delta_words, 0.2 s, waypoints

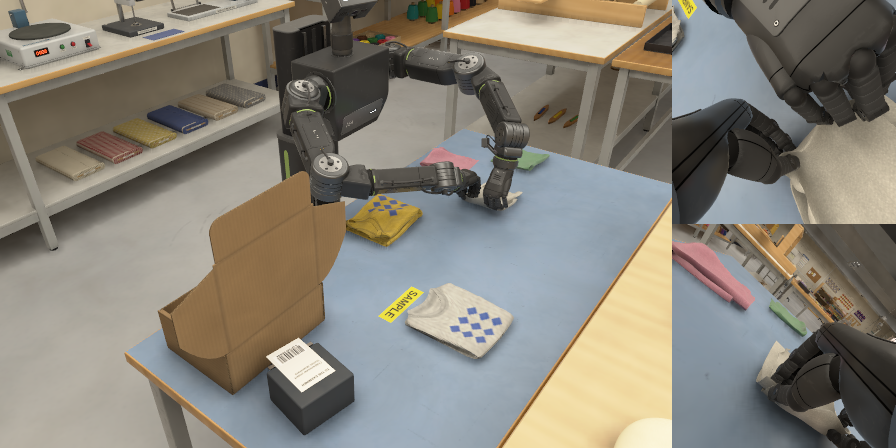R 333 856 1449, 24 93 29, 60 -38 71, 0, tips 11 30 105, 16 42 105, 3 42 106, -11 38 102, -23 40 92. L 404 856 1391, 24 93 29, 60 -38 71, 0, tips 14 -36 104, 18 -47 105, 4 -43 106, -10 -39 102, -23 -41 92. Base. Camera 882, -2 55 84, 100 4 0

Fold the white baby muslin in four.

R right 2t504523491i500489495m501492496r500500500l500500500 L right 1 away 1t501483492i499510496m500506497r500501500l500500500 B500500500
